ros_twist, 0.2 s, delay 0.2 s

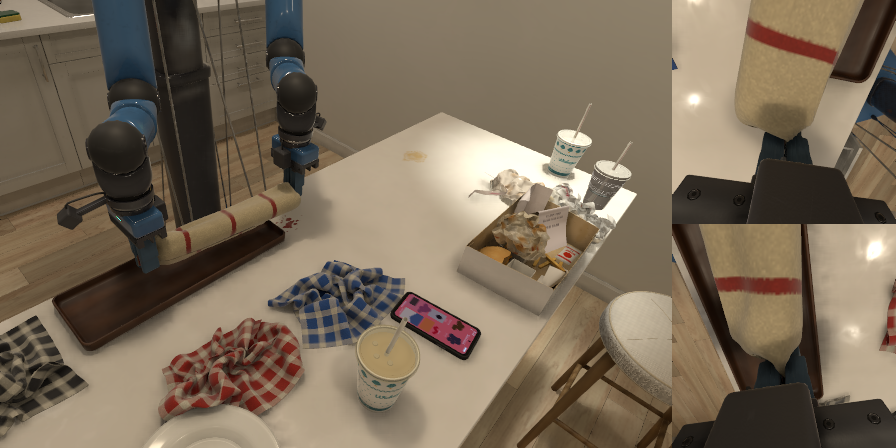R 467 -436 1008, 0 0 -100, 100 -1 0, 9. L 475 -97 1009, 0 0 -100, -100 0 0, 7. Base. Camera 1043 -650 1560, -49 61 -63, 73 67 9

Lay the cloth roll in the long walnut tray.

right_twist: {linear: {x: -0.001, y: -0.112, z: -0.002}, angular: {x: 0.00, y: 0.00, z: 0.00}}
right_gripper: {position: 0.006}
left_twist: {linear: {x: -0.002, y: -0.108, z: -0.002}, angular: {x: 0.00, y: 0.00, z: 0.00}}
left_gripper: {position: 0.005}
cmd_vel: {linear: {x: 0.000, y: 0.000}, angular: {z: 0.00}}
